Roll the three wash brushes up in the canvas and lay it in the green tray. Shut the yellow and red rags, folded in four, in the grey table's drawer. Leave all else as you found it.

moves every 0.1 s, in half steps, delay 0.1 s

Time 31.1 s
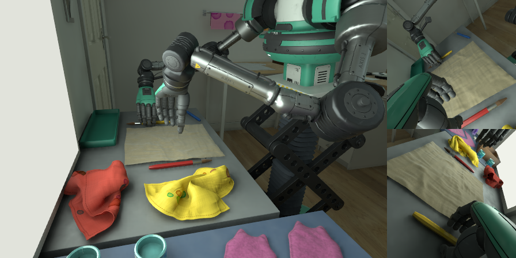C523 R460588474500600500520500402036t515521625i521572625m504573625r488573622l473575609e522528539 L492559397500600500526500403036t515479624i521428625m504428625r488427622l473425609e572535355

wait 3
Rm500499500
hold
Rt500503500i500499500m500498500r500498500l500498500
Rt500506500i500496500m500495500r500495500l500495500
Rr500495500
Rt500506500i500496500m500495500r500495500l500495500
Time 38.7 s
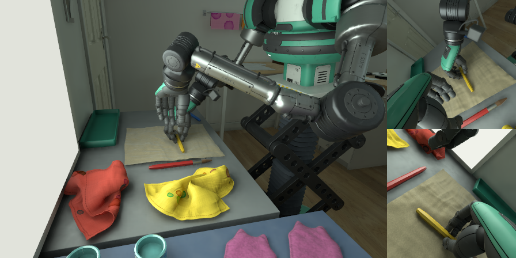C523 R489587433500600500407500463008t515534624i521559625m504557625r487553621l472555609e543550522 L492559397500600500526500403036t515479624i521428625m504428625r488427622l473425609e572535355

hold
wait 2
Rt501513496m500496499l500499500
Rt500511497i500494498m500498499r500501500l500501500
R503498501t500502499i500500499m500503500r500505500l499507500
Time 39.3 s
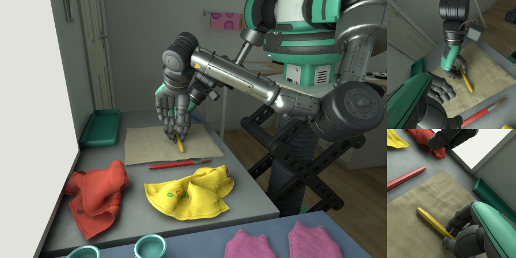C523 R489587433500600500407500463008t516535624i521559626m504557625r487553621l472554609e543550522 L491559397500600500526500403036t515479624i521428625m504428625r488427622l473425609e572535355

Rt499494500i500506500m500508500r500508500l500513500
Rt499492500i500507500m500509500r499513501
Rt499492500i500507500r500509500l501508500
Rt500496500i500503500
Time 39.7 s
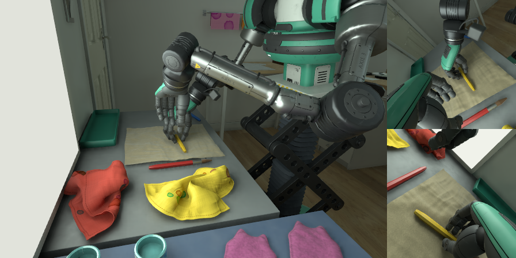C523 R490587433500600500407500463021t515529624i521565625m504565625r487564622l472566609e543550523 L491559397500600500526500403036t515479624i521428625m504428625r488427622l473425609e572535355

hold
Rl500501500
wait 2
R500488500
R501474502t500497500i500503500m501503500r500504500l500503500
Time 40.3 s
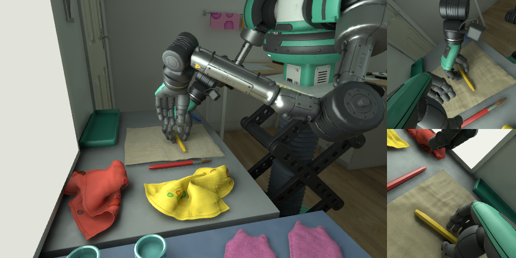C523 R490586433500600500407500463025t515527624i521567625m504567625r487567621l472569609e543550523 L491559396500600500526500403036t515479624i521428625m504428625r488427622l473425609e572535355

R501458511t500495500i500506500m501505500r500506500l500506500 L500502500
R502454528t500495500i500505500 L500506500
R507464550500498500500m500503500 L502512499
R513480572500494500500 L502518499
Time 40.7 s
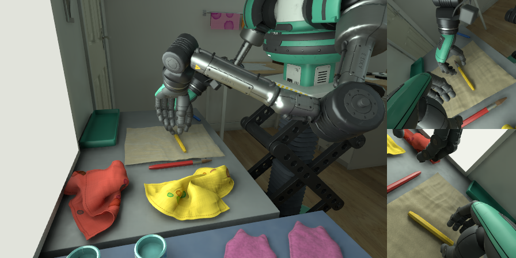C523 R490578439500600500407500463035t515522624i521572625m504572625r487572621l472574609e542548527 L491561396500600500526500403036t515479624i521428625m504428625r488427622l473425609e572535355

R513490585502494499500 L502522499
R514494589502496499500 L502522499
R514496587500494500500e523456593 L501522497
R514496589500494500500e522444596 L501522497
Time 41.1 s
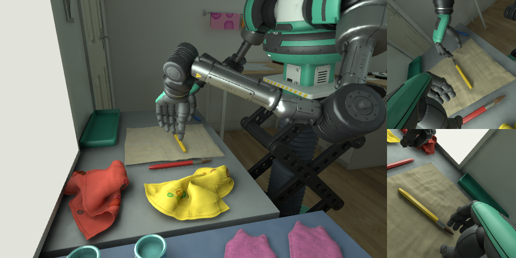C523 R493577457499600500409499459036t515522624i521572625m504572625r487572621l472575609e548542546 L492565396500600500526500403036t515479624i521428625m504428625r488427622l473425609e573536356

R513496590501494497500 L501522497
R513498590501496497500 L501522497
R513498590500496500500 L501522497
R514498589500496500500 L501522497500498500500
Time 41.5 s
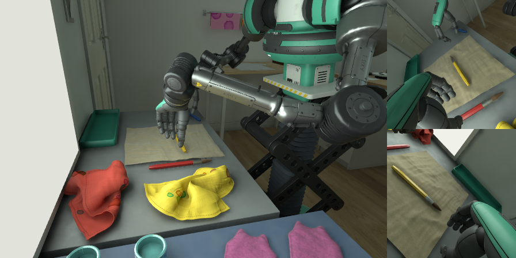C523 R496576476500600500410500456036t515522624i521572625m504572625r487572621l472575609e553526565 L492570395500600500526500403036t515479624i521428625m504428625r488427622l473425609e575537356

R512500588500494500500 L500524500
R511504586 L499526498
R508514581502496499500 L501534497
R506522571 L501538497
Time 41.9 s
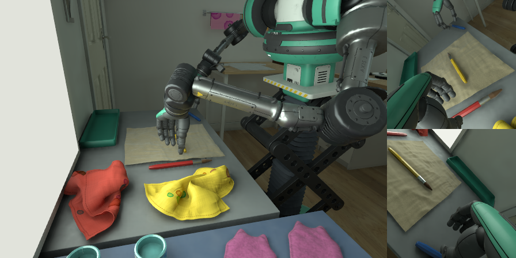C523 R499577494500600500412500453036t515522624i521572625m504572625r487572621l472575609e552496578 L492576395500600500527500404036t515479624i521428625m504428625r488427622l473425609e576538357

R502522555 L500534500
R501518535 L500522500
R500510518 L500510500
hold
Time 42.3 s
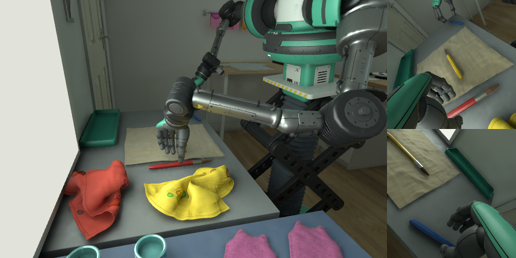C523 R499581502500600500412500453036t515522624i521572625m504572625r487572621l472575609e546482577 L492581395500600500527500404036t515479624i521428625m504428625r488427622l473425609e576539358

R501498502
R501498502500500500500
hold
R500500500
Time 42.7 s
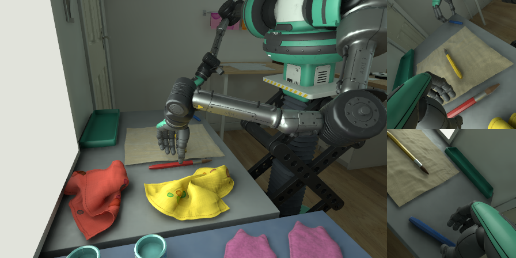C523 R499581502500600500412500453036t515522624i521572625m504572625r487572621l472575609e545481577 L492581395500600500527500404036t515479624i521428625m504428625r488427622l473425609e576539358

hold
hold
R500502500 L501502502
R500506500 L500506500
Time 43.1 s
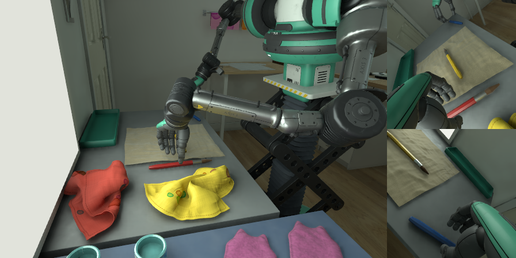C523 R499582502500600500412500453036t515522624i521572625m504572625r487572621l472575609e546481577 L492581395500600500527500404036t515479624i521428625m504428625r488427622l473425609e576539358

R500512500 L500512500
R500516500 L500516500
R503518501 L501518502
R503518501 L501518502
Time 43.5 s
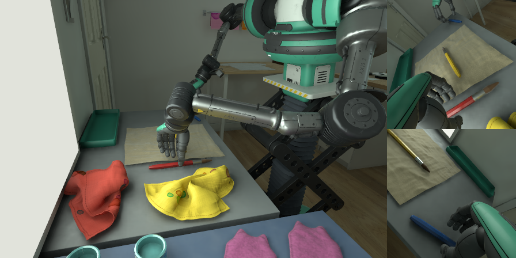C523 R499585502500600500412500453036t515522624i521572625m504572625r487572621l472575609e548486578 L492584395500600500527500404036t515479624i521428625m504428625r488427622l473425609e577540359

R500514500 L500514500
R500508500 L500510500
hold
hold
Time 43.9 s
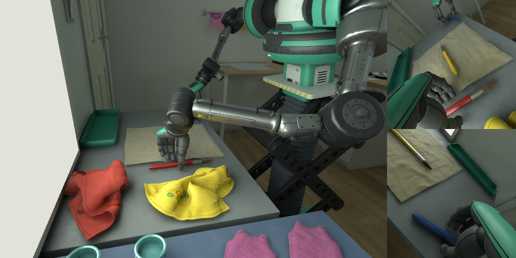C523 R499587502500600500412500453036t515522624i521572625m504572625r487572621l472575609e550490578 L492587395500600500527500404036t515479624i521428625m504428625r488427622l473425609e577540359

R500500500
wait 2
R500500500 L502500499
R499502498 L502502499
R500504500 L500504500
R500504500 L500504500
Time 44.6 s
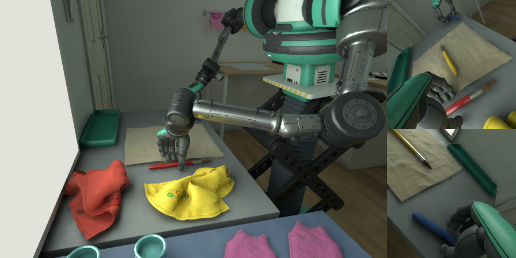C523 R499587502500600500412500453036t515522624i521572625m504572625r487572621l472575609e550491578 L492587395500600500527500404036t515479624i521428625m504428625r488427622l473425609e577540359

R500504500 L500504500
R500504500 L500504500
R500498500 L500500500
hold
